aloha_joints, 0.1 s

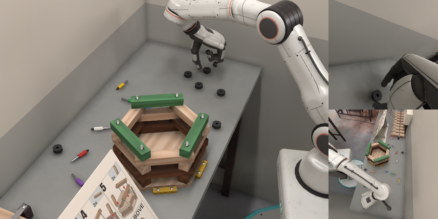R joints 39 40 72 -66 107 91, 454 -481 43, 0 1 -100, -92 -39 0, 27, tips 21 33 176, 21 101 178, 9 61 105, -14 57 94, -30 56 85. Torso joints 404. Base. Camera 424 879 969, 11 -75 -65, -99 -15 0
[0.681, 0.693, 1.258, -1.147, 1.863, 1.585, 0.20, 0.021, 0.033, 0.176, 0.021, 0.101, 0.178, 0.009, 0.061, 0.105, -0.014, 0.057, 0.094, -0.030, 0.056, 0.085, 0.404, 0.000, 0.000, 0.000]

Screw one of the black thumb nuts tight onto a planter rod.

[0.678, 0.706, 1.279, -1.136, 1.823, 1.626, 0.16, 0.021, 0.037, 0.176, 0.021, 0.097, 0.178, 0.009, 0.062, 0.106, -0.014, 0.057, 0.094, -0.030, 0.056, 0.085, 0.404, 0.000, 0.000, 0.000]
